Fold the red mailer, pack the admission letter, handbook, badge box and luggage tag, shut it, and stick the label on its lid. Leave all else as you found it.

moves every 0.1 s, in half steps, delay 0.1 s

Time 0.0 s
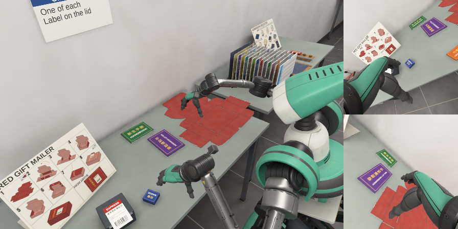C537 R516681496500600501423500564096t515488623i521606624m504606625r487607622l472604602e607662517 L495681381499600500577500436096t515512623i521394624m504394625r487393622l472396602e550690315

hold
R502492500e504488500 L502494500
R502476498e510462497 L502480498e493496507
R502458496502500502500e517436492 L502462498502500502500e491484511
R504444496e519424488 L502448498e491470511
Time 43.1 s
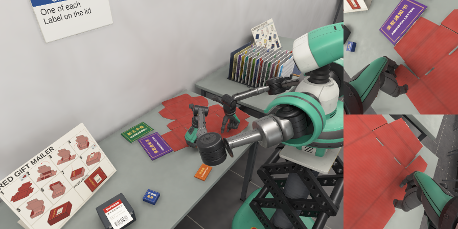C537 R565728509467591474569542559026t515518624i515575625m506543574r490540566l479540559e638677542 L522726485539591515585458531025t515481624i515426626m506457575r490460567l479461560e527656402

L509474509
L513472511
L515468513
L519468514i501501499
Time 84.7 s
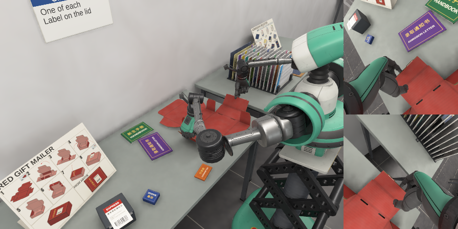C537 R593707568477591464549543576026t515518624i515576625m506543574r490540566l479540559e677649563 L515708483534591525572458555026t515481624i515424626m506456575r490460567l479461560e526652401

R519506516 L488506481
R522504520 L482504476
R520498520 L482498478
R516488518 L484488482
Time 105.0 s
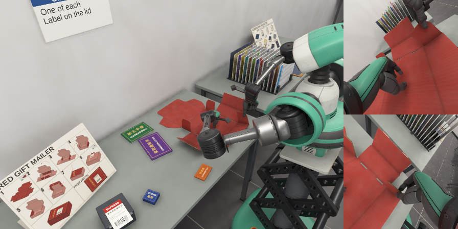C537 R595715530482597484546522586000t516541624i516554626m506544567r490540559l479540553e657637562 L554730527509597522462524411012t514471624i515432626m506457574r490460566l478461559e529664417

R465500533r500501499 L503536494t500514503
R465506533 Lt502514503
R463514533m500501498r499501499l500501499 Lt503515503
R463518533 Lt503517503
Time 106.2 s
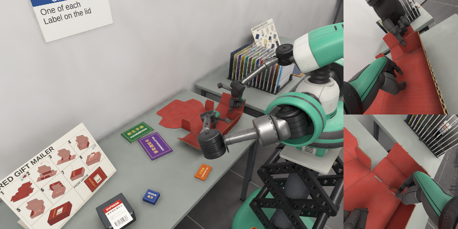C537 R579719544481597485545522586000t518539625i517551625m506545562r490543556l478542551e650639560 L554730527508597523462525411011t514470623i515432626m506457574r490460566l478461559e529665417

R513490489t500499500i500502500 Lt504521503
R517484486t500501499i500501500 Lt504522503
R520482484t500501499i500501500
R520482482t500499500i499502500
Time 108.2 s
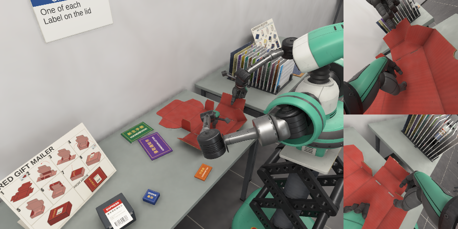C537 R579700545473596488542523588025t515519625i515574625m507544574r490540566l478539560e656630561 L554730528508597523462525411013t515472623i515432626m506457574r490460566l478461559e529665417

R418502578510496519500e475508494
R416508578509498515500e467512491 Lt506524503
R416514576507498511500e457516486
R421526571503500506500e446522481
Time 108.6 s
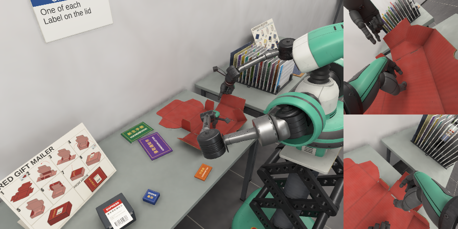C537 R562700561462592493537522590025t515519625i515574625m507544574r490540566l478539560e651631560 L554730528508597523462525411013t515472623i515432626m506457574r490460566l478461559e529665417

R428532563
R452542544
R474546524 Lt506525502
R491548509
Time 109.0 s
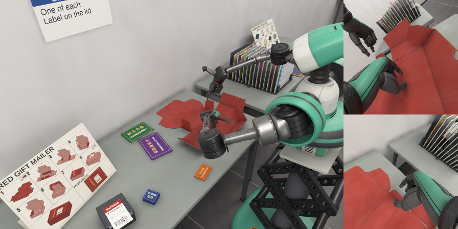C537 R548706572460592494537522591025t515519625i515574625m507544574r490540566l478539560e640636556 L554730528509597523462525411012t515472624i515432626m506457574r490460566l478461559e529665417

R496546504
R498544502
R498542502
R500528502
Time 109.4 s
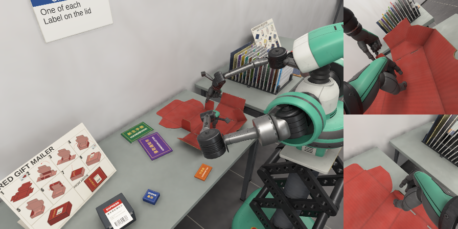C537 R547714573460591495536521591025t515519625i515574625m507544574r490540566l478539560e638641555 L554730528508597523462525411012t515472624i515432626m506457574r490460566l478461559e529665417

hold
hold
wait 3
R496504502 Lt506526502
hold
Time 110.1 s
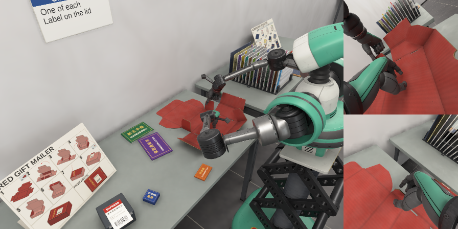C537 R547718573460591495537521591025t515519625i515574625m507544574r490540566l478539560e638643555 L554730528508597523462525411012t515472624i515432626m506457574r490460566l478461559e529665417

hold
R498502502
Lt506526501
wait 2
Rt500504500i500497500
Rt500506500i500495500
Rt500506500
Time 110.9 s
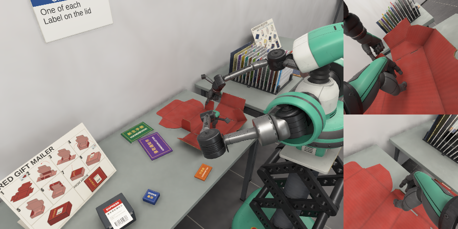C537 R547718573460591495537521591023t515520625i515573625m507544574r490540566l478539560e638643555 L554730528508597523462525411013t515473623i515432626m506457574r490460566l478461559e529665417

Rt500505500i500495500 Lt506525503
Rt500505500i500495500
Rt500505500i500495500
Rt500505500i500495500
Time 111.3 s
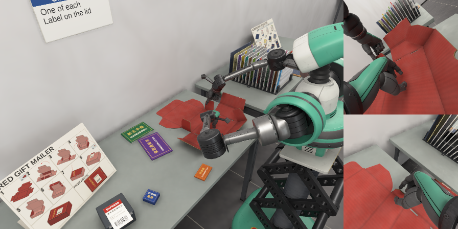C537 R547718573460591495537521591013t515527625i515567625m507544574r490540566l478539560e638643555 L554730528509597523462525411013t515472623i515432626m506457574r490460566l478461559e529665417

Rt500505500i500495500
Rt499505500i500495500
Rt500505500i501495500 Lt506525502
Rt500505500i501495500
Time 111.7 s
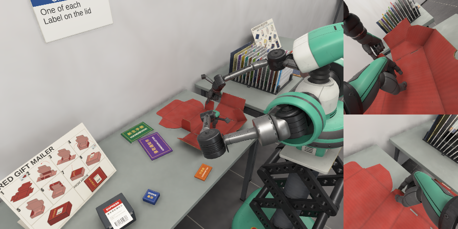C537 R547718573460591495537521591004t515534625i515561626m507544574r490540566l478539560e638643554 L554730528508597523462525411013t515472624i515432626m506457574r490460566l478461559e529665417

Rt500505500i500495500
Rt500505500i500494500
Rt500505500
Rt501512495i502488495m500500499r500500499l501500499
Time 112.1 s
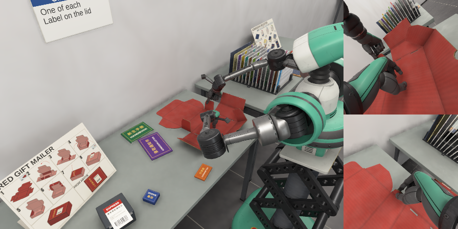C537 R547718573460591495537521591000t515539625i516556626m507544574r490540566l478539560e638643555 L554730528508597523462525411013t515472624i515432626m506457574r490460566l478461559e529665417

Rt503524489i505477488m500500497r500500497l501500497
R498502500t504531483i507468481 Lt506524502
R502496496i506469482m500500497r500500497l501500497
R507490493m500500497r500500497
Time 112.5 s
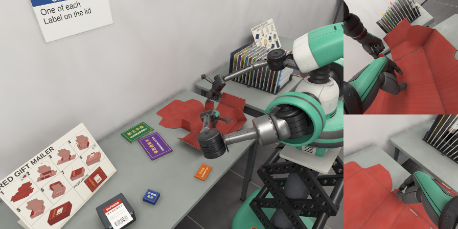C537 R547718573460591495537521591000t516542624i516554625m507544571r490540563l479539557e638643555 L554730528508597523462525411013t515472624i515432626m506457574r490460566l478461559e529665417

R511486489t502529485m500500497l500500498e511480507
R515484485i506469483m500500497r500500497l500500498e515480510
R520486482
R524486478m500500497r500501497l500501498 Lt505524502
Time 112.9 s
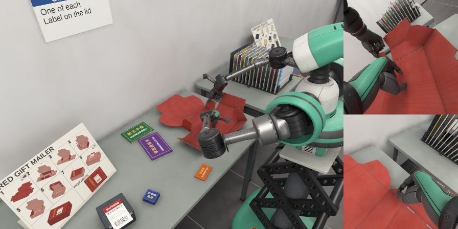C537 R550716571460591495537521591000t516542624i517554625m507544568r490540560l479539555e640640556 L554730528509597523462525411013t516472624i515432626m506457574r490460566l478461559e529664417

R527492474
R527496472m500500497l500501498 L505538488
R529500471 Lt500523502
R529506469m500501498r499501499l500501499
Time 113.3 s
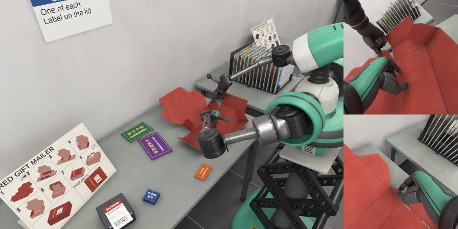C537 R555714567459591496537521591000t516542624i516555626m507544565r490541557l479540553e645639558 L554730528509597523462524411015t520474624i515432626m506457574r490460566l478461559e529664417

R529512467 L503538490t496521501
R531518469e514498505 Lt495520501
R529524469r500502499l500501499 Lt494519501
R527530470 Lt493519502
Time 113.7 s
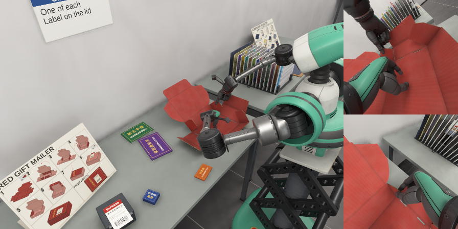C537 R561714562458591497537520591000t518542624i517555626m507545563r490541557l478541552e649638560 L554730527509597522462524411016t520475624i515432626m506457574r490460566l478461559e529664417

R525536474 Lt493518502
R522540478 L499536494t492518502
R516542481t501530485 Lt492518502
R511542487 Lt492517502
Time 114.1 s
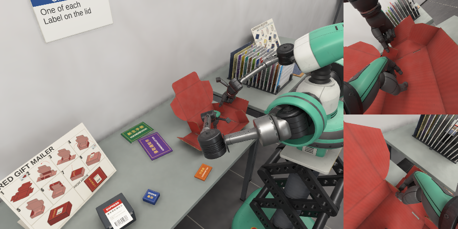C537 R566716557458591497537520591000t518541624i517553625m507545563r490543556l478542551e652638561 L555730527509597522462524411015t518474624i515432626m506457574r490460566l478461559e529665417

R507540493
R504538496
Lt492517501
hold
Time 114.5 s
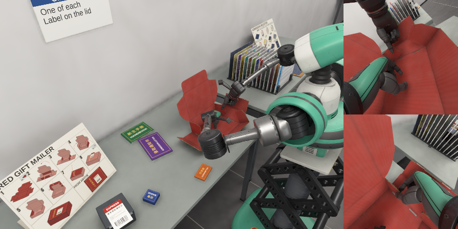C537 R569719555458591496537520591000t518540624i517552625m507545563r490543556l478542551e653640561 L555729527509597523462524411014t516473624i515432626m506457574r490460566l478461559e529665417

hold
Lt492517501
R493530505
R493532505
R493534505 Lt491517501
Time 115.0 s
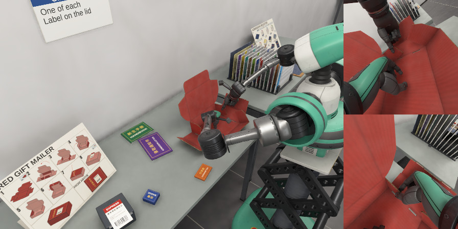C537 R569719554458591496537521591000t518539624i517552624m507545563r490543556l478542551e653640561 L555730527509597523462524411014t516473624i515432626m506457574r490460566l478461559e529665417

L494538499
Lt492517501
Lt492516501
hold
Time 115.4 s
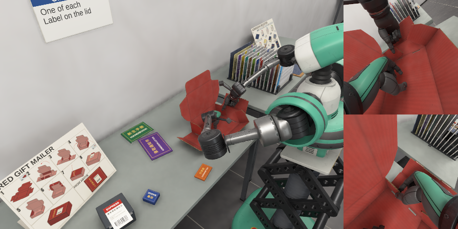C537 R570720554458591496537521591000t517539625i517551624m507545563r490543556l478542551e653640561 L555730526509597523462524411014t515473623i515432626m506457574r490460566l478461559e529665417

Lt492516502
R489530507 L492530499
R489532507 L494492499
R491534507 L496446500
L498402502502502498500t497512501
R500520500 L502384500t505494500i500499500e485450487
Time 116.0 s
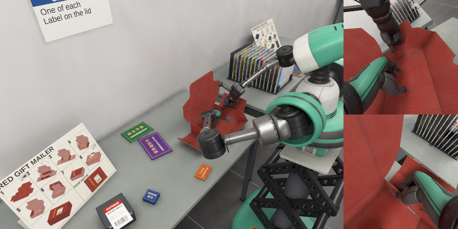C537 R568722555459591495537521591000t517539625i517551624m507545563r490543556l478542551e652641561 L555726526509597522462524410027t508486626i515432626m506457574r490460566l478461559e528663415

R504520498 L503390492500504496500t507489499e487452487
R502524498 L497404488497504494500t506499498i500498499
R502528498 L490438481495506487500t503497499i500497500
R504530498 L482470474496508483500i500497500
